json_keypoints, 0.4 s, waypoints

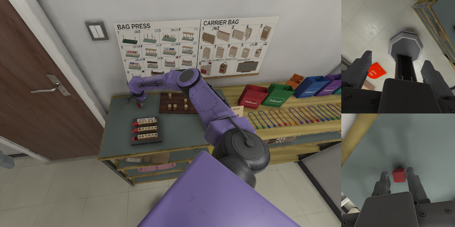R 683 -350 50, 30 -8 -95, -91 -32 -26, 34. L 427 176 406, 0 0 -100, 0 -100 0, 94. Head -46 51. Camera 103 -55 691, 44 -45 -78, -72 -69 0
{"right": {"points": [647.6, -340.9, 164.0, 707.7, -341.7, 56.7, 658.6, -358.9, 42.8]}, "left": {"points": [427.3, 176.1, 526.0, 427.3, 119.2, 406.0, 427.2, 233.2, 406.0]}, "head": [-0.807, 0.890]}

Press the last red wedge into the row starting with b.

{"right": {"points": [651.2, -341.7, 151.7, 711.3, -342.5, 44.5, 662.3, -359.7, 30.6]}, "left": {"points": [427.1, 176.4, 526.0, 427.3, 119.3, 406.0, 427.0, 233.3, 406.0]}}
